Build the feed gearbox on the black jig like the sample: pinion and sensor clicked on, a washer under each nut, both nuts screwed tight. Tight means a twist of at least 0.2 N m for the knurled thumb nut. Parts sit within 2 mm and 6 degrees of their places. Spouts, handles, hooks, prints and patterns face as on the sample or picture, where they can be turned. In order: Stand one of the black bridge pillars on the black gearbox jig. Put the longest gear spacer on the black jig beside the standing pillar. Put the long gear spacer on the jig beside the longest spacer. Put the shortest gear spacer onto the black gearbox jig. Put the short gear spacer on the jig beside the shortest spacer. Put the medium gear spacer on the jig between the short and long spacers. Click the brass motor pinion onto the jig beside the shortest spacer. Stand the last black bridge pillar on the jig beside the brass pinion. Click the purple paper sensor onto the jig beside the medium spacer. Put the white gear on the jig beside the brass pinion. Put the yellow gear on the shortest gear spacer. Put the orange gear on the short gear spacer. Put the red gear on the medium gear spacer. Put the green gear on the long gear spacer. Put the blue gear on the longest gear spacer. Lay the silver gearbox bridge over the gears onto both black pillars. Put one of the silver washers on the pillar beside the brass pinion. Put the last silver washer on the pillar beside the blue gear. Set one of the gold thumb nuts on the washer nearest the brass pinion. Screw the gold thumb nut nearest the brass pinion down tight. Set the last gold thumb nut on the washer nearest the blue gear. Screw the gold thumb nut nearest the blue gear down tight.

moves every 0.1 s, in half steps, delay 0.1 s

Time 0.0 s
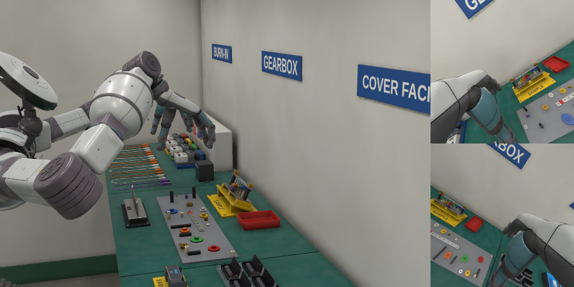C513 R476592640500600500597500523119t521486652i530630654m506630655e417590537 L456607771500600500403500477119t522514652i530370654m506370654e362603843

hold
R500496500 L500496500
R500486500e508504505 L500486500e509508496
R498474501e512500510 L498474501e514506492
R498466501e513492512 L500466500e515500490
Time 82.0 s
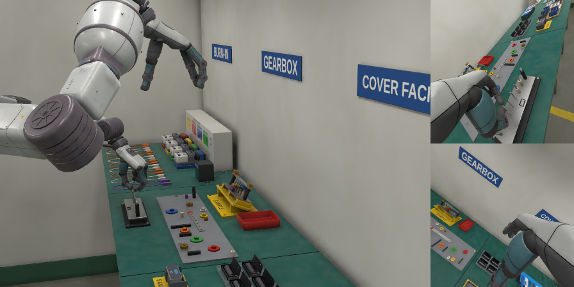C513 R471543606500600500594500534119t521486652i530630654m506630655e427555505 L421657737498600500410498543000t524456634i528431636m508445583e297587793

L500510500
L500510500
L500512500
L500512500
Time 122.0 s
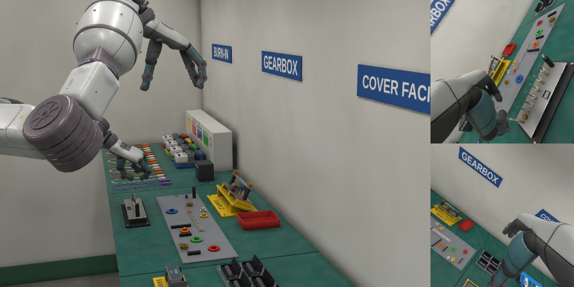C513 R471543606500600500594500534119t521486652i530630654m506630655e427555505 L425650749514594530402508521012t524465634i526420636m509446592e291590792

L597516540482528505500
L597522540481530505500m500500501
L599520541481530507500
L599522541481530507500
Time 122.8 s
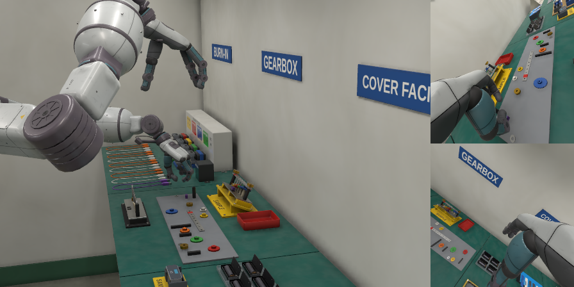C513 R471544606500600500594500534119t521486652i530630654m506630655e427555505 L465658766510599500417509555011t524464634i526420636m509445593e329600784

L546506519497510503500e567500472
L528502511498506501500e541494484
L514500508
hold
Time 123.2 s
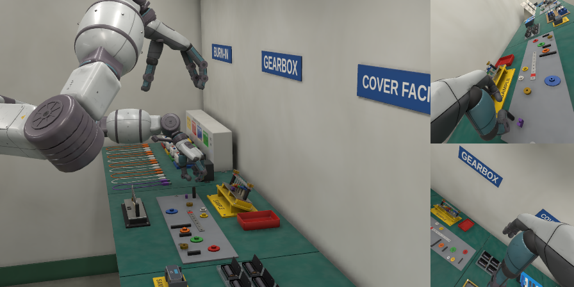C513 R471544606500600500594500534119t521486652i530630654m506630655e427555505 L476660770507600494422510562011t524464634i526420636m509445593e345601778

hold
hold
hold
L498508501
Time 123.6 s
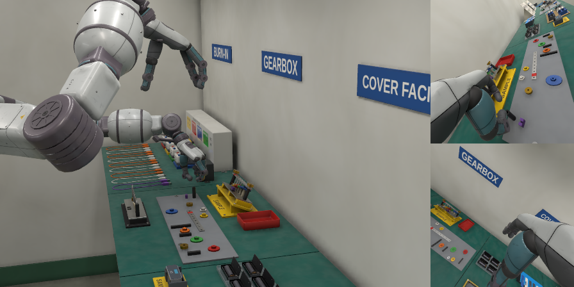C513 R471544606500600500594500534119t521486652i530630654m506630655e427555505 L477660770507600494422510562011t524464634i526420636m509445593e345601777

L499520503
L499534503503498501500
L499544503
L498544501
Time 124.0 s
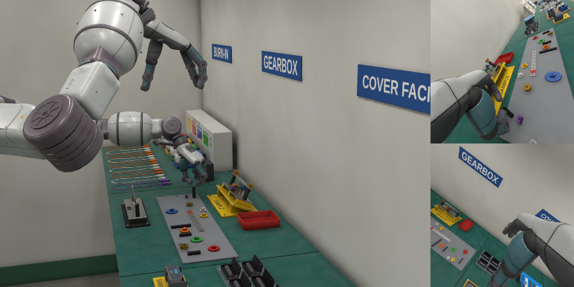C513 R471544606500600500594500534119t521486652i530630654m506630655e426555505 L477665770507600495422508562011t524464634i526420636m509445593e345602777

L500538500
L500524500
L500518500
hold
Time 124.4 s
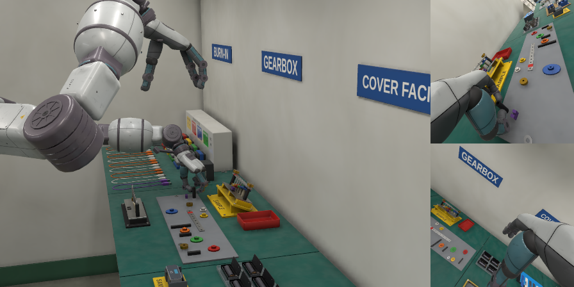C513 R471544606500600500594500534119t521486652i530630654m506630655e426555505 L477672771507600495422508562011t524464634i526420636m509445593e346606775

hold
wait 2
Lt500499500i500502500
Lt500495500i500505500
Li500505500
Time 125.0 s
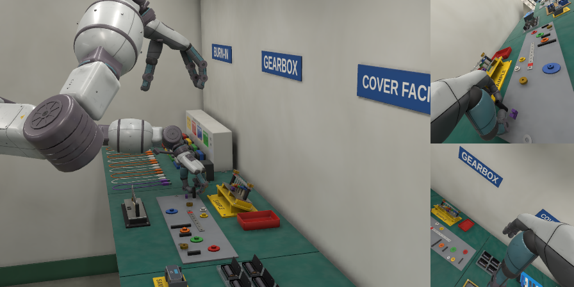C513 R471544606500600500594500534119t521486652i530630654m506630655e427555505 L477673771507600495422508562010t524464634i526421636m509445593e346606775

Li500505500
Lt500498500i501505500
Lt500497500i501505500
Lt500500499i500503500
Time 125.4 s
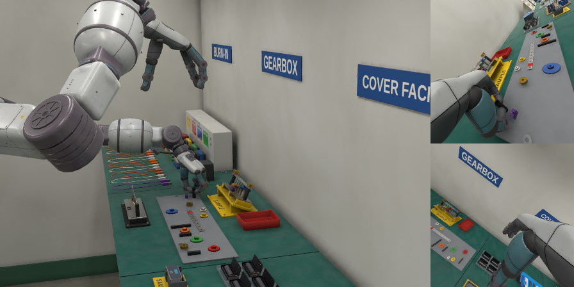C513 R471544606500600500594500534119t521486652i530630654m506630655e427555505 L477673771507600495422508562002t524459634i527427636m509445593e346606775

Lt500500498i500502498m500500499
Lt501497497i501503497m500500496
Lt501495498i501504497
Lm500500496
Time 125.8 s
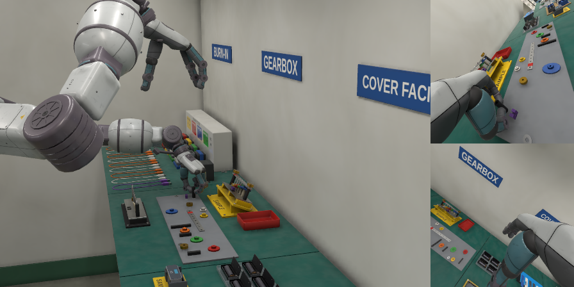C513 R471544606500600500594500534119t521486652i530630654m506630655e426555505 L477673771507600495422508562002t524459632i527429635m509445591e346606775

L500494500t501495499i501504499m500500496
L497484499m500500496
L490472497500496500500i501505498m500500496
L481464495500494500500t500495498m500500496
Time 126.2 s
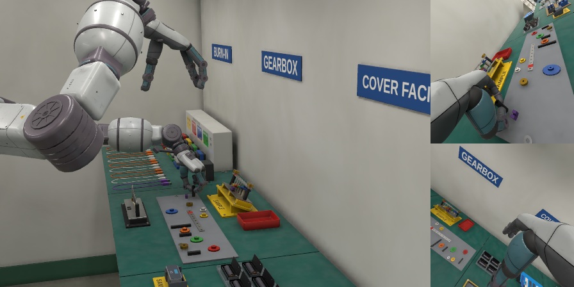C513 R471544606500600500594500534119t521486652i530630654m506630655e426555505 L476670770507600495421508561001t524458633i528429635m509445586e346606775

L463462488500490500500e447478535
L444462483500486500500t501495498m500500496
L428464479500482500500
L416464477497478499500
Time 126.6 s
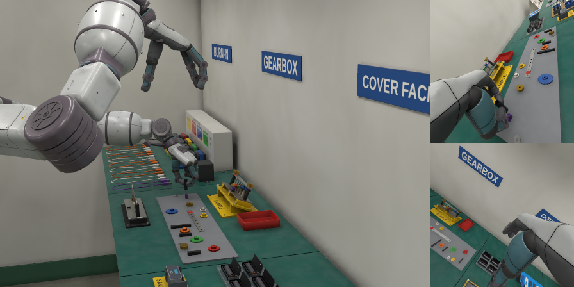C513 R471544606500600500594500534119t521486652i530630654m506630655e427555505 L467662767507600497416508554000t524458633i528429635m509445581e335602782

L408468473498476501500m500499498
L405470470498476501500
L407472469498476501500e401452527
L405478470498474501500e402450523
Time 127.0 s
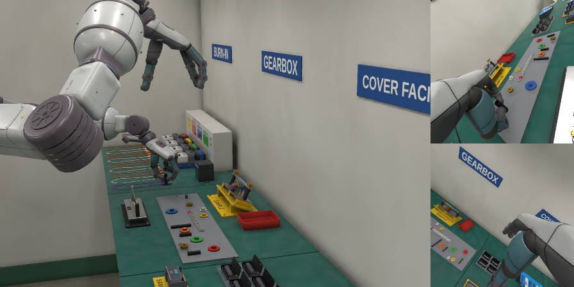C513 R471544606500600500594500534119t521486652i530630654m506630655e427555505 L447655761508600498408509538001t524458633i528429635m509444578e312595790

L406480472498474501500e408454516
L408484471498478501500e414456511
L420484475500482500500e428454508
L431492477498486501500e441464503
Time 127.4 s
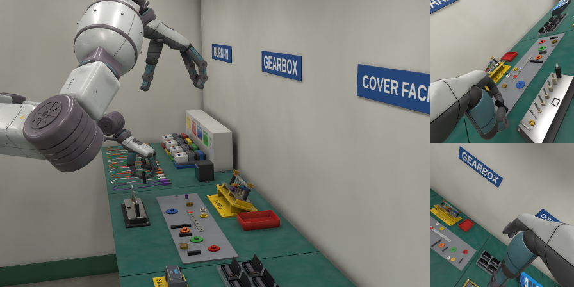C513 R471543606500600500594500534119t521486652i530630654m506630655e427555505 L427651754509600499403509521001t524458633i528429635m509444578e292584794

L451496484498490501500
L470498490
L487504494499498503500
hold
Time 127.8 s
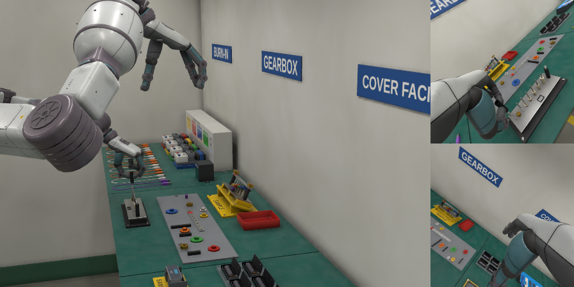C513 R471544606500600500594500534119t521486652i530630654m506630655e426555505 L418650751509600499402510515001t524458633i528429635m509444578e282578794

L501504502
hold
hold
hold
hold
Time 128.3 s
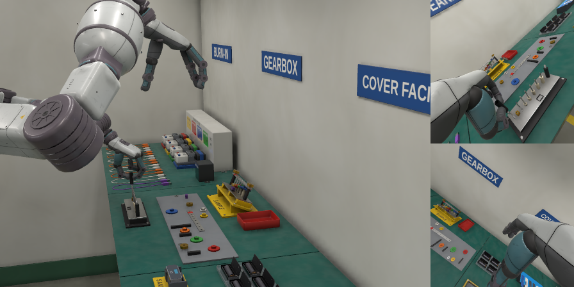C513 R471543606500600500594500534119t521486652i530630654m506630655e427555505 L418651751509600498402509515001t524458633i528429635m509444578e282578794

L501502502
L501502502499500498500
L501504502
L498504501
L500506500
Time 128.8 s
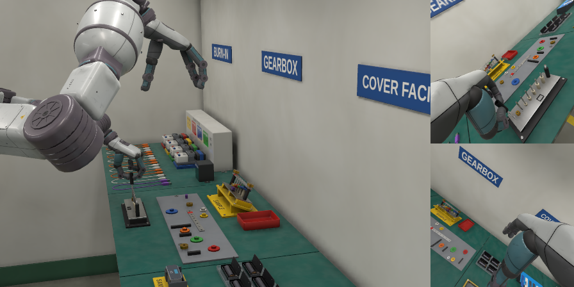C513 R471544606500600500594500534119t521486652i530630654m506630655e427555505 L418651752509600498402510515001t524458633i528429635m509444578e282578794

L500506500
hold
L500504500
L500506500
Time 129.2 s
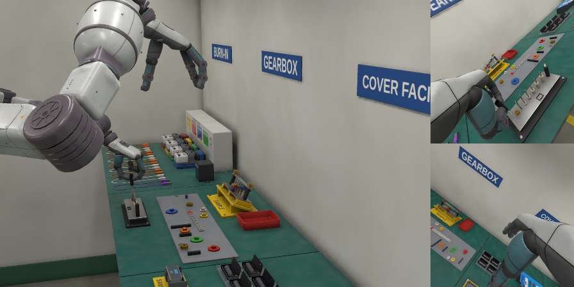C513 R471544606500600500594500534119t521486652i530630654m506630655e427555505 L418652751509600498402510515001t524458633i528429635m509444578e282579794

L500508500
L500510500
L500512500
L500512500
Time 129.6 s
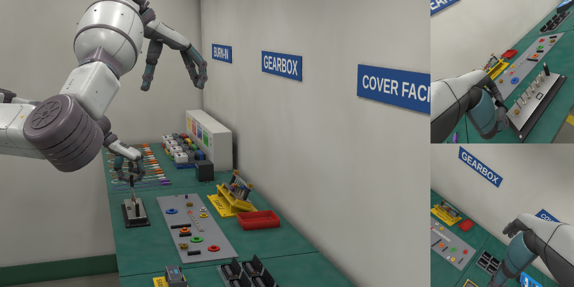C513 R471544606500600500594500534119t521486652i530630654m506630655e427555505 L418654751509600498402510515001t524458633i528429635m509444578e282579794

L500510500
L500512500
L500512500
L500512500
